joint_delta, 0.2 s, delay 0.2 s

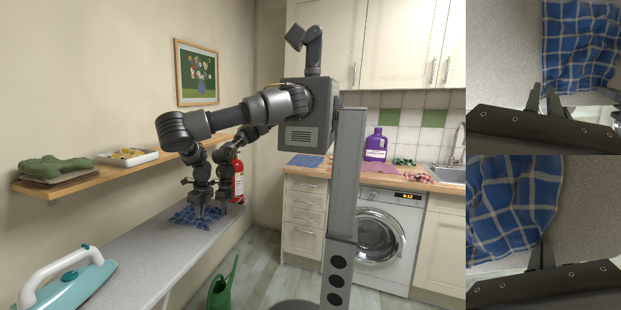R joints 64 -12 -107 65 -64 -19 -15, 420 91 894, 2 8 -100, 2 -100 -8, 2. L joints 76 44 -115 113 -52 -29 -39, 440 270 960, 17 -8 -98, -18 -98 5, 14. Torso joints 947. Base. Camera -136 1072 1451, 44 -87 -23, -89 -45 -1

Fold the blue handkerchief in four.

R500500500500500500500498 L502473527441507469544494 B500500500
